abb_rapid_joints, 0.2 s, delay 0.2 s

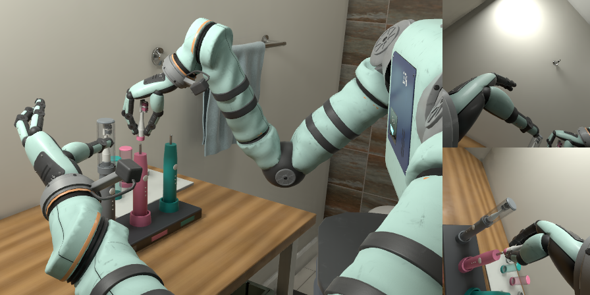R joints 39 13 -4 120 59 -139 60, 507 -190 213, 15 -13 -98, 98 15 13, 7, tips 13 28 104, 18 48 105, 4 47 105. L joints 32 46 -34 104 23 21 97, 508 91 293, 4 -98 17, -89 -11 -44, 81, tips 13 10 103, 18 -89 104, 3 -89 105. Torso joints 291. Camera 212 715 482, 15 -94 -30, -98 -17 5
T_ROB_R: MoveAbsJ [39.0,12.9,-3.9,120.4,58.8,-139.0,59.9], vmax, fine, tool0;
T_ROB_R: g_MoveTo 6.9;
T_ROB_R: Set_thumb [13.5,28.3,104.4];
T_ROB_R: Set_index [17.5,48.2,105.1];
T_ROB_R: Set_middle [3.8,47.4,105.1];
T_ROB_L: MoveAbsJ [31.9,46.4,-34.1,104.2,22.9,20.6,97.3], vmax, fine, tool0;
T_ROB_L: g_MoveTo 80.6;
T_ROB_L: Set_thumb [12.7,10.2,103.3];
T_ROB_L: Set_index [17.8,-89.0,104.3];
T_ROB_L: Set_middle [3.4,-89.4,105.3];
Set_torso [291.1];

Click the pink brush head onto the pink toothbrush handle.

T_ROB_R: MoveAbsJ [38.8,11.8,-3.8,119.8,57.7,-139.4,61.8], vmax, fine, tool0;
T_ROB_R: g_MoveTo 0.0;
T_ROB_R: Set_thumb [13.8,34.6,102.5];
T_ROB_R: Set_index [17.4,44.3,103.9];
T_ROB_R: Set_middle [3.5,45.1,104.1];
